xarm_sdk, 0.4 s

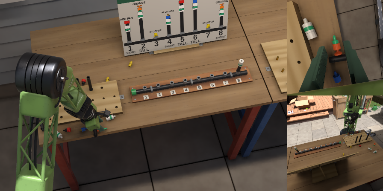R 690 106 42, 20 -23 -95, -77 -64 0, 33. Base. Camera 64 -457 1736, 44 24 -87, 46 -89 -1
arm.set_servo_cartesian([690.5, 105.6, 41.8, -179.8, -17.6, -50.2])
arm.set_gripper_position(266)
base.move(0.0, 0.0, 0.0)

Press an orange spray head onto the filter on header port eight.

arm.set_servo_cartesian([690.0, 106.6, 31.6, -179.8, -17.6, -50.2])
arm.set_gripper_position(217)
